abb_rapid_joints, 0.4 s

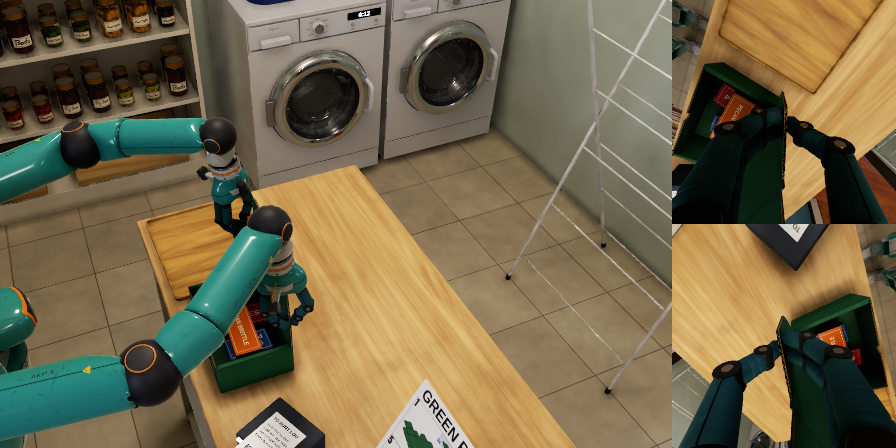R joints 98 39 -63 58 85 -97 -115, 616 -149 1047, 10 0 -99, -89 45 -9, 0, tips 0 -8 145, 12 5 146, -12 9 147. L joints 98 39 -62 58 84 -97 -112, 616 146 1043, 10 0 -100, 87 49 9, 0, tips 0 7 145, 12 -8 147, -12 -8 146. Torso joints 477. Base. Camera 334 -995 2044, 31 69 -65, 91 -40 0
T_ROB_R: MoveAbsJ [98.2,39.2,-63.0,58.0,84.5,-96.7,-114.6], vmax, fine, tool0;
T_ROB_R: g_MoveTo 0.0;
T_ROB_R: Set_thumb [0.0,-8.1,145.2];
T_ROB_R: Set_index [11.5,5.5,145.8];
T_ROB_R: Set_middle [-11.5,9.2,146.6];
T_ROB_L: MoveAbsJ [97.6,38.6,-62.3,57.6,83.9,-96.9,-111.9], vmax, fine, tool0;
T_ROB_L: g_MoveTo 0.0;
T_ROB_L: Set_thumb [0.0,7.2,144.9];
T_ROB_L: Set_index [11.5,-7.8,146.7];
T_ROB_L: Set_middle [-11.5,-8.3,146.1];
Set_torso [477.2];
Set_base [0.0,0.0,0.0];

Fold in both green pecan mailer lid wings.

T_ROB_R: MoveAbsJ [95.9,40.7,-60.5,68.0,82.9,-97.7,-70.7], vmax, fine, tool0;
T_ROB_R: Set_thumb [0.0,4.5,139.2];
T_ROB_R: Set_index [11.5,-0.3,142.8];
T_ROB_R: Set_middle [-11.5,-3.0,141.6];
T_ROB_L: MoveAbsJ [95.4,40.1,-59.9,67.3,82.2,-97.8,-71.7], vmax, fine, tool0;
T_ROB_L: Set_thumb [0.0,-4.0,139.1];
T_ROB_L: Set_index [11.5,2.3,142.6];
T_ROB_L: Set_middle [-11.5,0.4,142.1];
Set_base [-0.1,0.0,0.0];
